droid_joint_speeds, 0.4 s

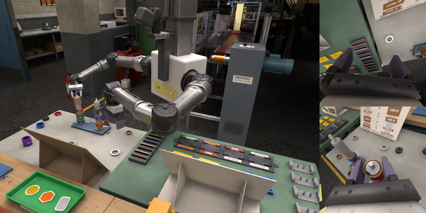R joints 62 83 -86 73 -18 74 -108, 447 -542 235, 28 85 -44, 95 -31 0, 45. L joints 86 25 -84 111 89 -96 86, 446 44 309, 0 0 -100, 0 -100 0, 94. Torso joints 392. Base. Camera 862 930 865, -56 -70 -44, -79 61 2

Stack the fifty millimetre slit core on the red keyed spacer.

[-0.16, -0.12, -0.03, -0.16, 0.09, -0.02, -0.21, 0.64, 0.00, 0.00, 0.00, 0.00, 0.00, 0.00, 0.00, 0.00, 0.000, 0.000, 0.000, 0.000]
